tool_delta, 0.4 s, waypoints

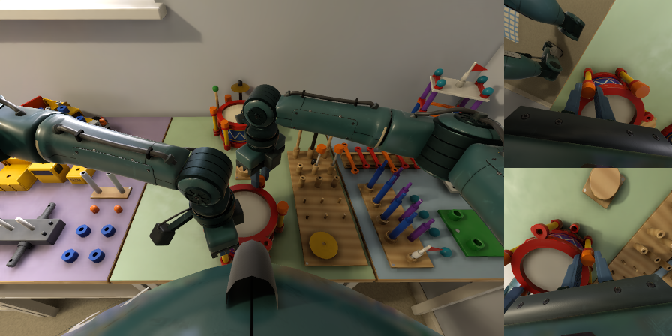R 21 436 356, 0 100 0, 71 0 71, 24. L -61 437 192, 0 100 0, -35 0 94, 24. Base. Head 0 48. Camera 547, 0 74 67, 100 0 0

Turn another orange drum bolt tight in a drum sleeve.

R501501501500501611490 L500500500500500611490 B500500500
